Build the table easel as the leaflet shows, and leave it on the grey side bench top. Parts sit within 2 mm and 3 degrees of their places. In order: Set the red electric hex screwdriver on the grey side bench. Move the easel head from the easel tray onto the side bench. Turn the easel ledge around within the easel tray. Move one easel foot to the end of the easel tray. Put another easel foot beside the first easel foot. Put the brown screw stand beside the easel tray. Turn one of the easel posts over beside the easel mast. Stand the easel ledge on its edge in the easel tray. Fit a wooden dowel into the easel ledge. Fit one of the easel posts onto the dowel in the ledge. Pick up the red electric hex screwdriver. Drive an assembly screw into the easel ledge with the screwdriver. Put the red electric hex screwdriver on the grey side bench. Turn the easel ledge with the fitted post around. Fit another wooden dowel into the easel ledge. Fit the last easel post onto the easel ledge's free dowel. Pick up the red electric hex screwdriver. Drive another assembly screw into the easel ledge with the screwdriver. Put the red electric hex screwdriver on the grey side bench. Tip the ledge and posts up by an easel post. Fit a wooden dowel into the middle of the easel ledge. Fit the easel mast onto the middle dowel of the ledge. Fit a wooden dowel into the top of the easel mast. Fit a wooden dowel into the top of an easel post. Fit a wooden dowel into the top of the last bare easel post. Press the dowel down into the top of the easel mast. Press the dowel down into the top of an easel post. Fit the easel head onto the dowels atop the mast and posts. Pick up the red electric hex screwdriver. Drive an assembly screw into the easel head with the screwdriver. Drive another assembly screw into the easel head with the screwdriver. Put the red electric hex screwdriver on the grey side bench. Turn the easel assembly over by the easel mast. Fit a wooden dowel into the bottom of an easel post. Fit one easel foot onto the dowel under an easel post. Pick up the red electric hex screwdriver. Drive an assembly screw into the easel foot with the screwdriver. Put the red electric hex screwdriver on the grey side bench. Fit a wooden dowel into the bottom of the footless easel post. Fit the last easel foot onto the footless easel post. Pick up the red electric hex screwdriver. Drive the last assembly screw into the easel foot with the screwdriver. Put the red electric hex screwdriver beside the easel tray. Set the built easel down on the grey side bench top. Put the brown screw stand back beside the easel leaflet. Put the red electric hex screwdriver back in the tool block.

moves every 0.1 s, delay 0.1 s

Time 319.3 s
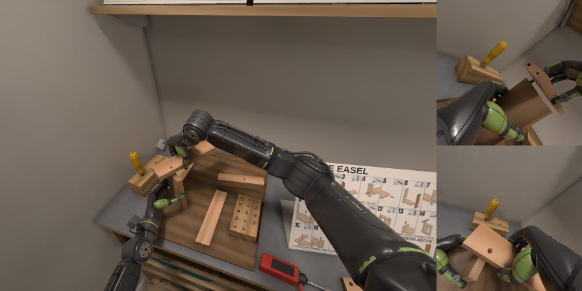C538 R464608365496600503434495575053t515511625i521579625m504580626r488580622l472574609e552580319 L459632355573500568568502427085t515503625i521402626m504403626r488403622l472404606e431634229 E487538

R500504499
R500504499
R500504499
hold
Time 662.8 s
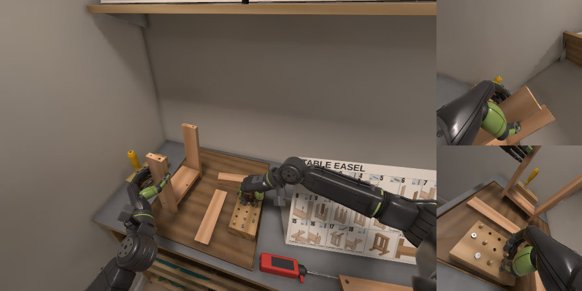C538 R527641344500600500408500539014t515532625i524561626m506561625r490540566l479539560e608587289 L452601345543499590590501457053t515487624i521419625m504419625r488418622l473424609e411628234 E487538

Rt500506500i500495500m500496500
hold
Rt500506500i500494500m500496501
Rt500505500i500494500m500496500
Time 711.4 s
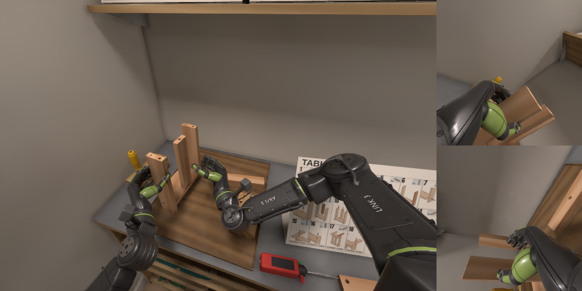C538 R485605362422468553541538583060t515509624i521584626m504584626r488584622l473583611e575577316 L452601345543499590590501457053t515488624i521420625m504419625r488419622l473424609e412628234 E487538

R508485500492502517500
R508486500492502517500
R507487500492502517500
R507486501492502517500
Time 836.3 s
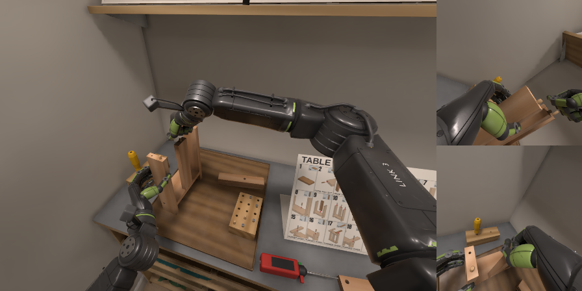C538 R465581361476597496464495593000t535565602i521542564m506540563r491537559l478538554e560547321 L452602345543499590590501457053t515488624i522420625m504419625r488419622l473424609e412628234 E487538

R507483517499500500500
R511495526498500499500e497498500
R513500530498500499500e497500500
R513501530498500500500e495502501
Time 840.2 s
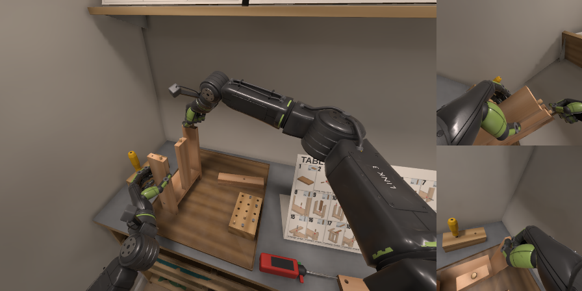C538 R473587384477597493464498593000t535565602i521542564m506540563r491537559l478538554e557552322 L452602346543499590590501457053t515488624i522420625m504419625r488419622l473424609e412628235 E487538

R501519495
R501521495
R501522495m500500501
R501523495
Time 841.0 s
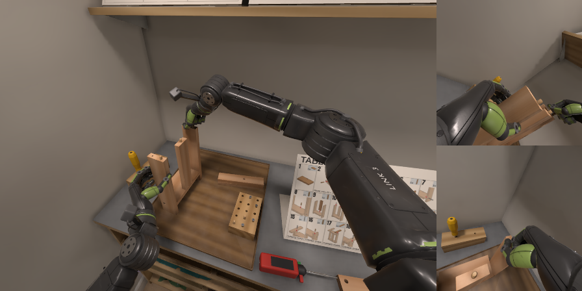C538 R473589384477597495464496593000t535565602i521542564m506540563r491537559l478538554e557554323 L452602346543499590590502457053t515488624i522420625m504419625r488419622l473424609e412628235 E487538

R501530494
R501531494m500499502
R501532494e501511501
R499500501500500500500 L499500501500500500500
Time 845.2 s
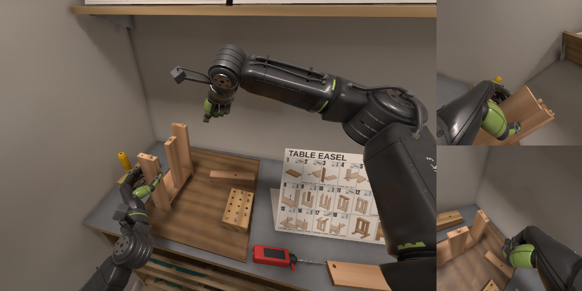C538 R493572366491600498493501600000t535565602i521542564m505541564r491537559l478538554e572539317 L444602346536499593593501464053t515488624i522420625m504419625r488419622l473424609e411628233 E487538

L484500499500496500500 B491503479
L483500499500495500500 B491504479
L482500499500495500500i498531492m501517496r501507500 B490504478
L482500499500495499500 B490504477
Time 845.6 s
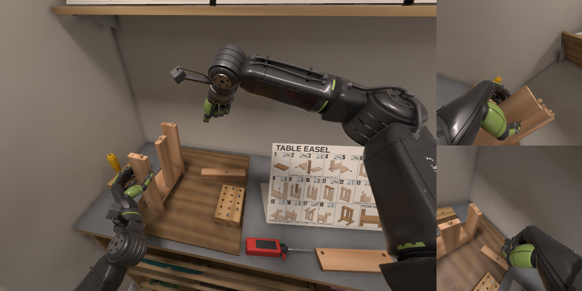C538 R493572366491600498493501600000t535565602i521542564m505541564r491537559l478538554e571539317 L436602347530499595595502470053t515488624i521420625m504419625r488419622l473424609e409627232 E487538

L482500498499495499500 B490504476
L482500498499495500500 B490505476
L482500498500495500500 B490504477
L482500497500495500500 B490504477
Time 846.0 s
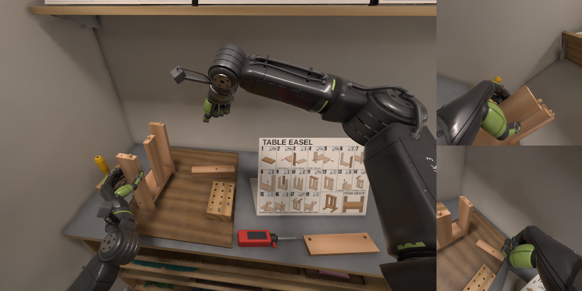C538 R493572366491600498493501600000t535565602i521542564m505541564r491537559l478538554e572539317 L428602347523499597597502477053t515488624i521420625m505419625r488419622l473424609e408627231 E487538

L484500497500496500500 B490504478
L485500497500496499500 B491504479
L485500496500496499500 B491503480
L486500496500496500500 B492503481
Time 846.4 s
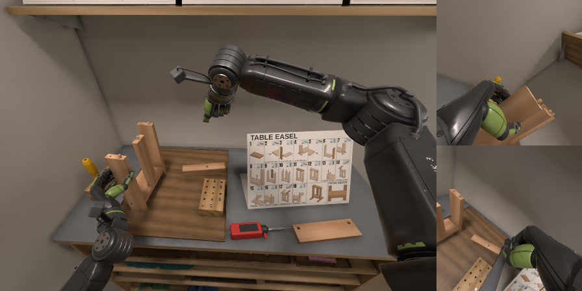C538 R493572366491600498493501600000t535565602i521542564m505541564r491537559l478538554e572539317 L421602346517499599599502484053t515488624i520420625m505419625r488419622l473424609e406626230 E487538

L488500496500497500500 B493503483
L489500497500497499500 B493503484
L490500497500497499500 B494503486
L492500496 B495502488
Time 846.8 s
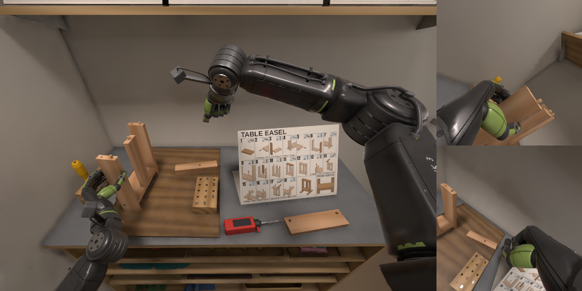C538 R493572366491600498493501600000t535565602i521542564m505541564r491537559l478538554e572539317 L415602345512499599599502488053t515488624i520420625m505419625r488419622l473424609e405626229 E487538

L493500497500498500500 B496502490
L495500498 B497501493
L497500498 B498501495
hold
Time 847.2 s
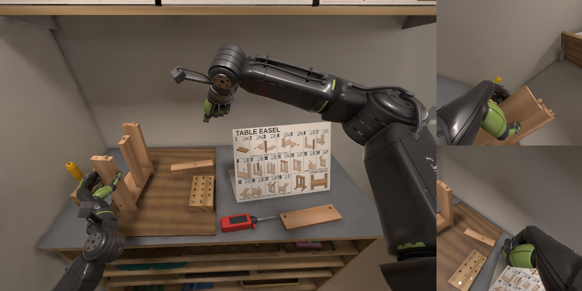C538 R493572366491600498493501600000t535565602i521542564m505541564r491537559l478538554e572539318 L412602345509499600600502491053t515488624i520420625m505419625r488419622l473424609e405625228 E487538

L501500498500500499500
hold
L501500499t503447480r500508499
hold
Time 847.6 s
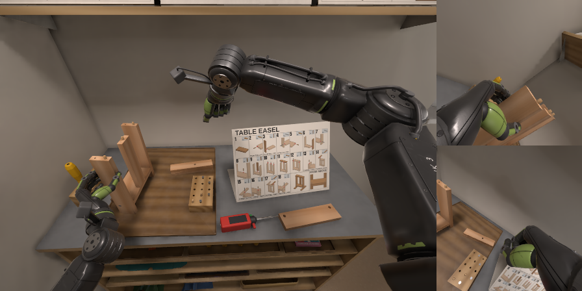C538 R493572366491600498493501600000t535565602i521542564m505541564r491537559l478538554e572539317 L412602345509499600600502491053t515488624i520420625m505419625r488419622l473424609e405625228 E487538

hold
hold
L500499499500500500500
Re497511503
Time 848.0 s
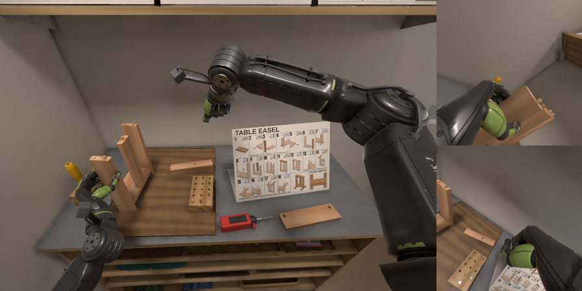C538 R493572366491600498493501600000t535565602i521542564m505541564r491537559l478538554e572539317 L412602345509499600600502491053t515488624i520420625m505419625r488419622l473424609e405625228 E487538

Re494523506
Re491529507
R500500499e490529506
Re491526504 L501499499
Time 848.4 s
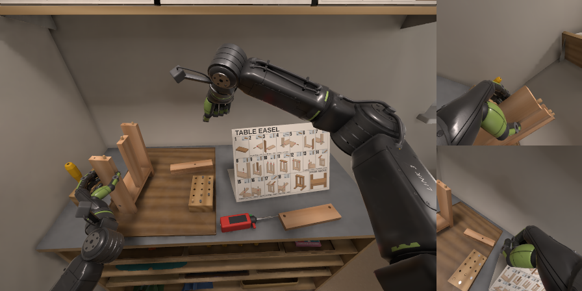C538 R493572366491600498493501600000t535565602i521542564m505541564r491537559l478538554e569550320 L412602345509499600600502491053t515488624i520420625m505419625r488419622l473424609e405625228 E487538

Re488526504
Re485528503 Le500500501
Re484525502
Re482525501
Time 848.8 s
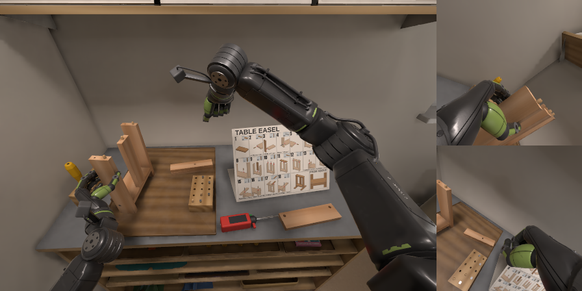C538 R493572366491600498493501600000t535565602i521542564m505541564r491537559l478538554e563562321 L412602345509499600600502491053t515488624i520420625m505419625r488419622l473424609e405625228 E487538

Re486519500
R501500498
hold
hold
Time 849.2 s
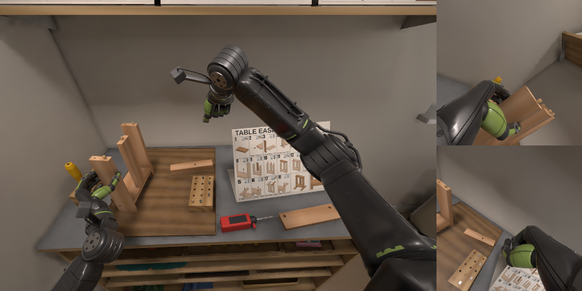C538 R493572366491600499493501600000t535565602i521542564m505541564r491537559l478538554e560567321 L412602345509499600600502491053t515488624i520420625m504419625r488419622l473424609e405625228 E487538

hold
R508505497
R516511494500499499500
R525518492
R532522490500499500500
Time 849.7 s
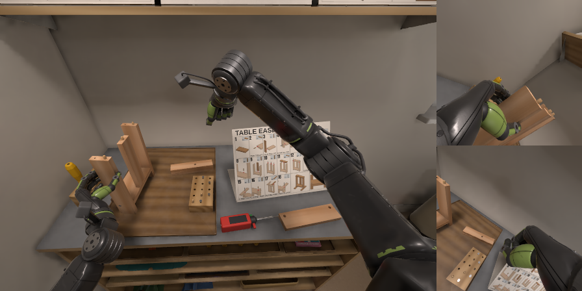C538 R498575365492600499492501600000t535565602i521542564m505541564r491537559l478538554e567571319 L412602345509499600600502491053t515488624i520420625m504419625r488419622l473424609e405625228 E487538

R537527488501498500500
R540529487501498499500
R541530487
R540530488500498499500
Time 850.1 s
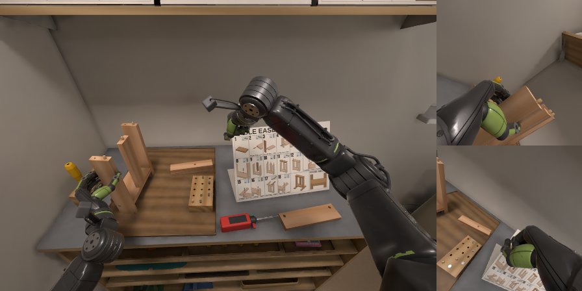C538 R514588360492600500491500600000t535565602i521542564m505541564r491537559l478538554e585580310 L412602345509499600600502491053t515488624i520420625m504419625r488419622l473424609e404625228 E487538

R540530487
R540530487500498499500
R540530487 Lt502447480i500531492m500517496
R540530487500498499500
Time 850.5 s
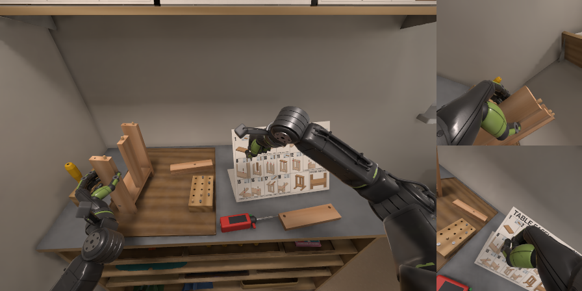C538 R532602355493600500488499599000t535565602i521542564m505541564r491537559l478538554e603584295 L412602345509499600600502491053t515488624i520420625m504419625r488419622l473424609e404625228 E487538

R540530487501498499500
R540530487501498499500
R540530487
R540529487500498499500
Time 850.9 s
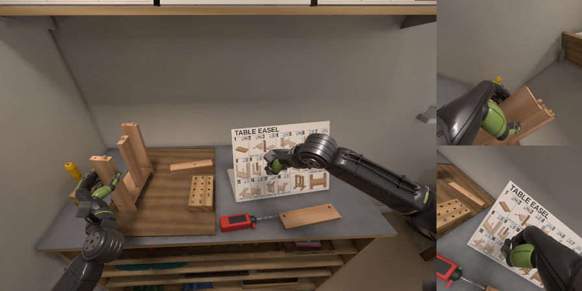C538 R549616350495600500485499599000t535565602i521542564m505541564r491537559l478538554e619578277 L412602345509499600600502491053t515488624i521420625m504419625r488419622l473424609e404625229 E487538

R540529487501498499500
R540530487501498499500
R539529487
R537527488500498500500
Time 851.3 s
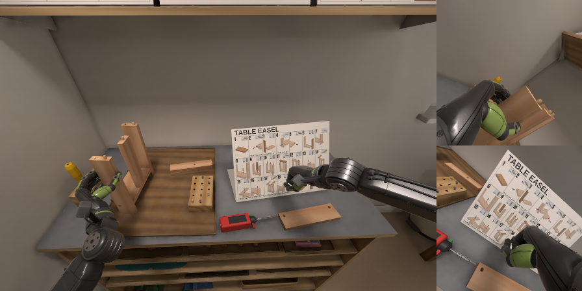C538 R567630344496600501483498598000t535565602i521542564m505541564r491537559l478538554e626562265 L412602345509499600600502491053t515488624i521420625m504419625r488419622l473424609e404625229 E487538

R532524489
R527520491501499499500
R520515493501499499500
R514510495
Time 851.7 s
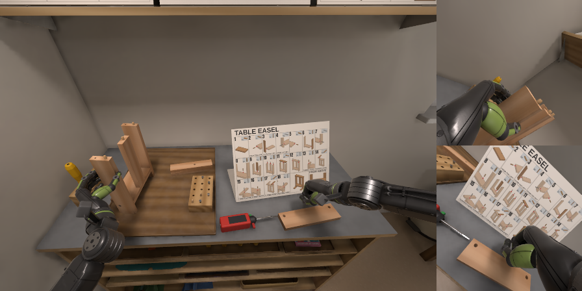C538 R581640340496600502481498598000t535565602i521542564m505541564r491537559l478538554e627554263 L412602345509499600600502491053t515488624i521420625m504419625r488419622l473424609e404625229 E487538

R508506496
R505502498
R502500498
hold
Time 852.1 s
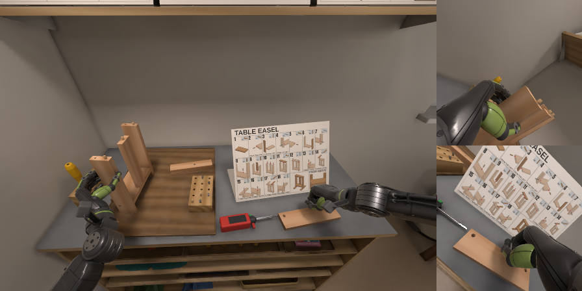C538 R584643339496600502481498598000t535565602i521542564m505541564r491537559l478538554e627553262 L412602345509499600600502491053t515488624i521420625m504419625r488419622l473424609e404625229 E487538

R499499499
hold
hold
hold
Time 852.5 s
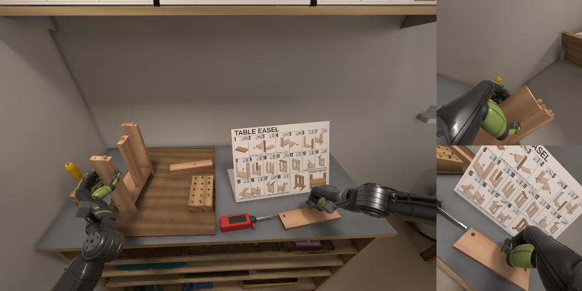C538 R585643339496600502481498598000t535565602i521542564m505541564r491537559l478538554e627553262 L412602345509499600600502491053t515488624i521420625m504419625r488419622l473424609e404625229 E487538

R498498499
hold
hold
R499499500
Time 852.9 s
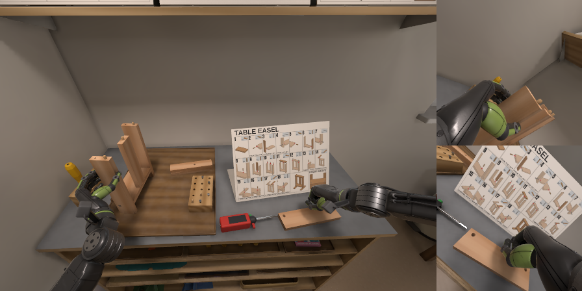C538 R584643339496600502481498598000t535565602i521542564m505541564r491537559l478538554e627553262 L412602345509499600600502491053t515488624i521420625m504419625r488419622l473424609e404625229 E487538

hold
hold
Rt500499502i500498504
Rt499488511i499492522m500497511r499499502l500499501
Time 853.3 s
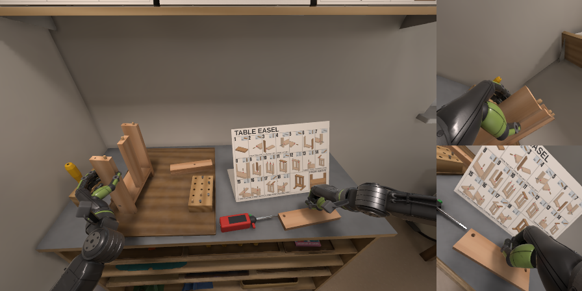C538 R584643339496600502481498598000t535565602i521542564m505541564r491537559l478538554e627553262 L412602345509499600600502491053t515488624i521420625m504419625r488419622l473424609e404625229 E487538

Rt496467522i500511551m500510540r499499527l502494512
Rt490442520i502549557m499541556r498526557l499506540
Rt485448511i503564537m499565544r497560557l495541551
Rt488462500i500546507m499553518r498569530l491569531
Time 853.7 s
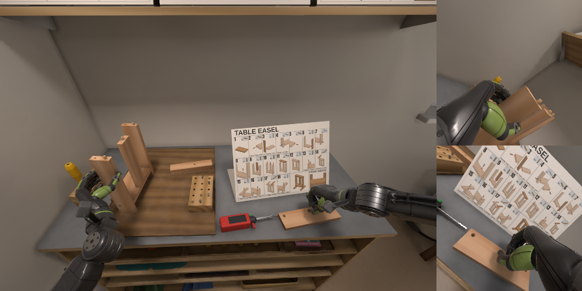C538 R584643339496600502481498598032t528519627i521570626m506564617r489548606l478536586e627553262 L412602345509499600600502491053t515488624i521420625m504419625r488419622l473424609e404625229 E487538

Rt490479496i499520497m499526502l496553507
Rt494488497i499510497m500509499r500516498l499525495
Rm500504500r500504499l500510496
Rl499506497
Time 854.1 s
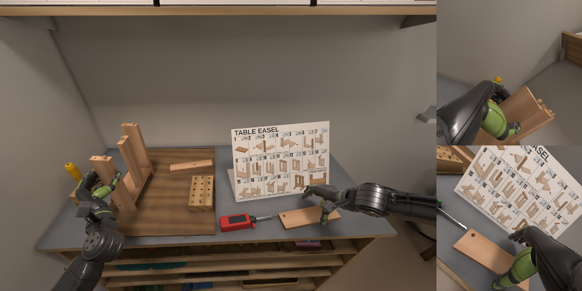C538 R584643339496600502481498598096t516489623i521603625m504605625r487606622l473600605e627553262 L412602345509499600600502491053t515488624i521420625m504419625r488419622l473424609e404625229 E487538

hold
R499499499t500507501i500492501m500492500r500492500l500493503
R498502498t500511501i500488501m500488500r500488500l500490505
R497505498t500514501i500487501m500489500r500489500l500494503
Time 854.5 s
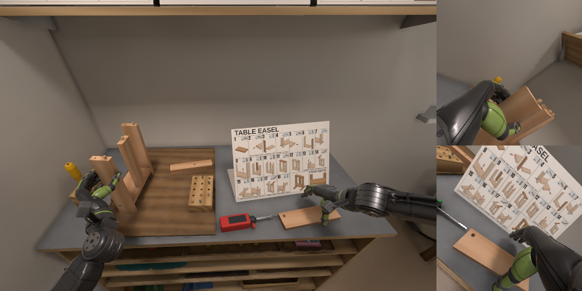C538 R584643339497600502481498598093t515493624i521599626m504601625r487601622l472597606e627554263 L412602345509499600600502491053t515488624i521420625m504419625r488419622l473424609e404625229 E487538

R497506499t499505500i500496500m500495500r500496500l500497501
R497506499t499504500i500497500m500495500r500496500
R496507498t500508500i500497500m500498500
R496506498t500501500i500501500r500499500
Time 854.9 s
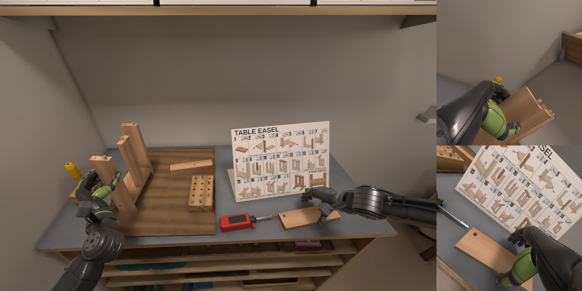C538 R583647339496600502481498598074t515502624i521591626m504592625r487592622l472592608e627557263 L412602345509499600600502491053t515488624i521420625m504419625r488419622l473424609e404625229 E487538

R497506499500501501500t501512500i500494500m500496500r500499500
R498507499t500498500i500499500m500498500l500499500
R498508499
R499508498i500503500l500501500
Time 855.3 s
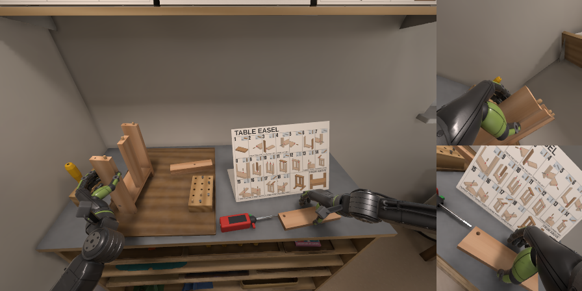C538 R582650339496600502482498598065t515508625i521588626m504589625r487591622l472591608e627560264 L412602345509499600600502491053t515488624i521420625m504419625r488419622l473424609e404625229 E487538

R499511498l500501500
R499512499
R499509499
R499504499
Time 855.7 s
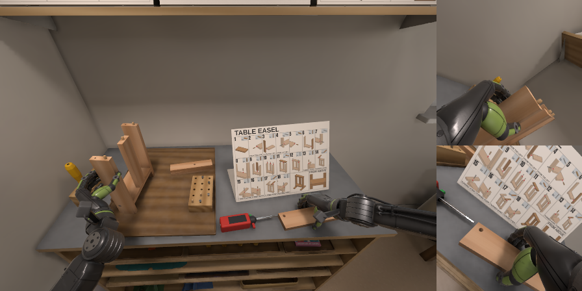C538 R582655339495600501482498598070t515504625i521590626m504589625r487591622l472592608e626564264 L412602345509499600600502491053t515488624i521420625m504419625r488419622l473424609e404625229 E487538

hold
hold
hold
Rt500502500m500498500r500498500l500498501
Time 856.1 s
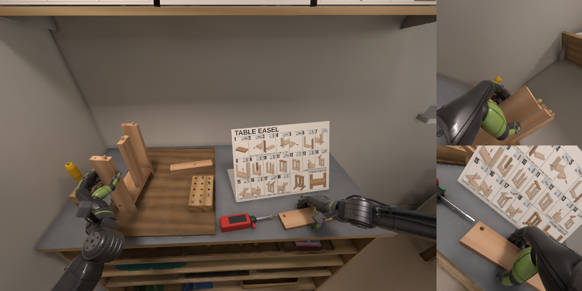C538 R582656339496600501481498598070t515504625i521590626m504589625r487591622l472592608e627564264 L412602345509499600600502491053t515488624i521420625m504419625r488419622l473424609e404625229 E487538

R500500500501500500500t500504500i500497500m500495500r500495500l500492501
Rl500493501
Rt500505500i500497500m500495500r500495500l500495500
Ri500497500m500495500r500495500l500496500
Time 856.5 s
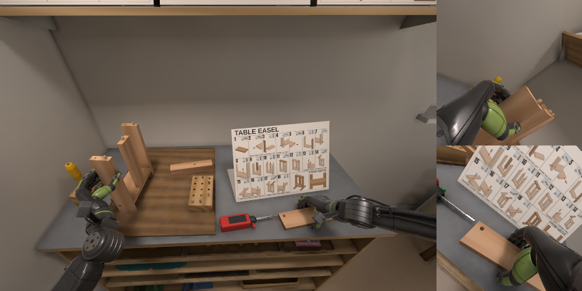C538 R582656339495600502481498598067t515504624i521587626m504585626r488586622l472584609e627564264 L412602345509499600600502491053t515488624i521420625m504419625r488419622l473424609e404625229 E487538

Rt500505500i500497500m499500500r500495500l500496500
Rt500501500i500497500m500501500r500495500l500496500
Ri500497500r500495500l500496500
Ri500496500r500501500l500496500
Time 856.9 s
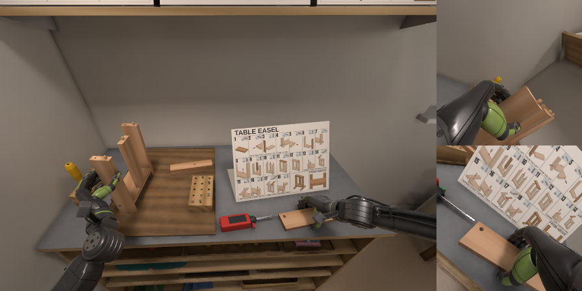C538 R582656339495600502481498598064t515505624i521584626m504584626r488581622l472579609e626564264 L412602345509499600600502491053t515488624i521420625m504419625r488419622l473424609e404625229 E487538

Ri500496500r500502500l500496500
Ri500496500l500496500
Ri500495500l500495500
Rt500505500i500498499m500499499l500504500
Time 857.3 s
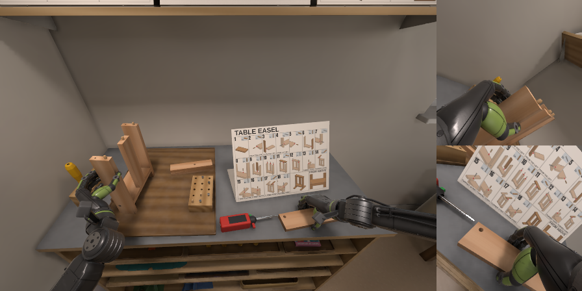C538 R582656339495600502481497598062t515505624i521580626m504584626r487582622l472574609e626564264 L412602345509499600600502491053t515488624i521420625m504419625r488419622l473424609e404625229 E487538

Rt501525498i500489498m500493499r500497499
Rt503544492i499480496m500488498r500495499
Rt504552485i499474494m500487498r500493499
Ri499472493r500493500
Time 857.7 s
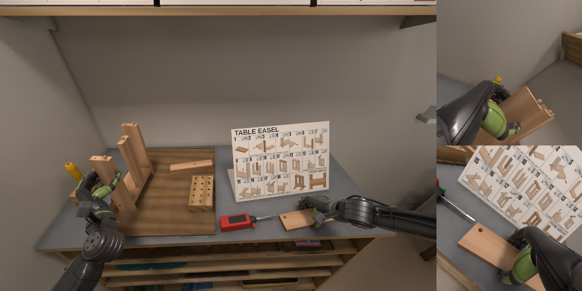C538 R582656339496600501481498598054t515509624i521578625m504579625r487580621l472578609e627564264 L412602345509499600600502491053t515488624i521420625m504419625r488419622l473424609e404625229 E487538

Rt505552483i500468491m500486497l500495500
Rr501493499
Rr501493499
Rt504552482
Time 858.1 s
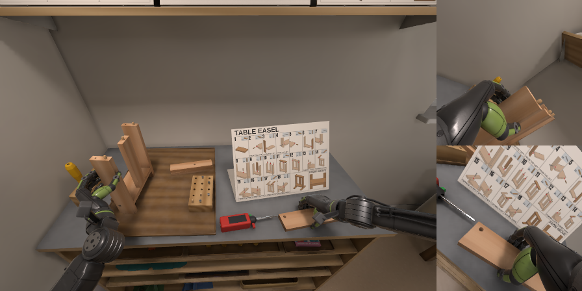C538 R582656339496600502481498598053t516510625i522578625m504579625r488579622l472574609e626564264 L412602345509499600600502491053t514488624i521420625m504419625r488419622l473424609e404625229 E487538

hold
hold
R499493500
R499485500
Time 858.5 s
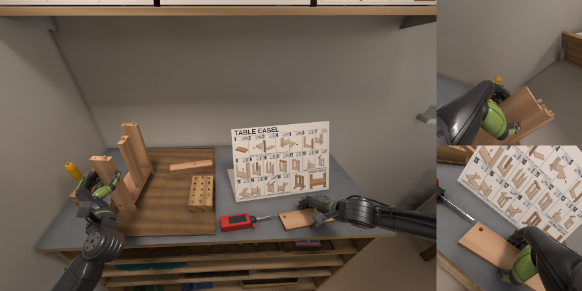C538 R582656339496600502481498598053t516510625i522578625m504579625r488579622l472574609e627563264 L412602345509499600600502491053t515488624i521420625m504419625r488419622l473424609e404625229 E487538

R499477500 Lt504447479i500530492
R498475499
R498479499
R499485499
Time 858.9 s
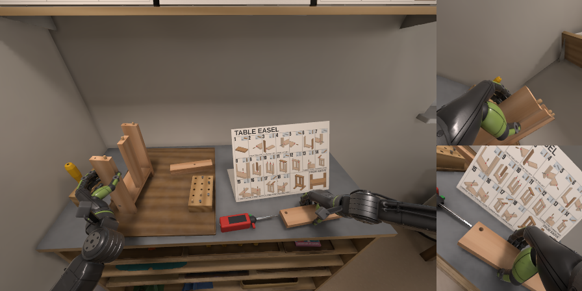C538 R582647339496600502482497598053t516510625i522578625m504579625r488579622l472574609e627556263 L412602345509499600600502491053t515488624i522420625m504419625r488419622l473424609e404625229 E487538

R500489499
R500493500
R499496500
hold
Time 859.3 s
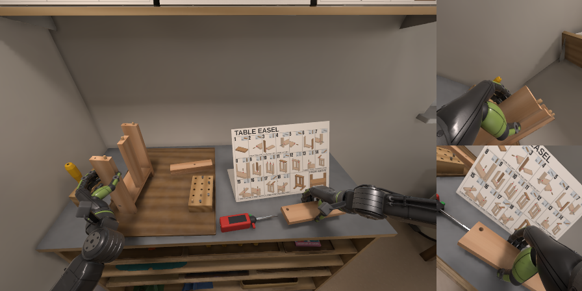C538 R582644339495600502481497598053t516510625i522578625m504579625r488579622l472574609e627554263 L412602345509499600600501491053t515488624i522420625m504419625r488419622l473424609e404625229 E487538

hold
hold
Re501502498
R500498498
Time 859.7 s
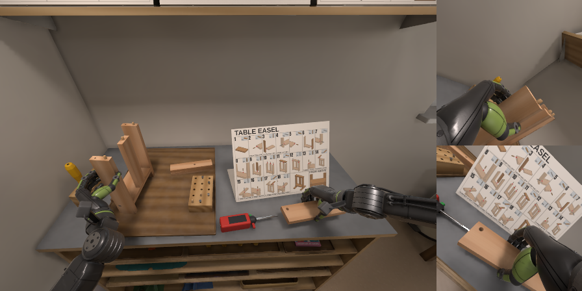C538 R582644339495600502481497598053t516510625i522578625m504579625r488579622l472574609e627554262 L412601345509499600600501491053t515488624i522420625m504419625r488419622l473424609e404625229 E487538

hold
Re501504497 Le500499500
hold
hold
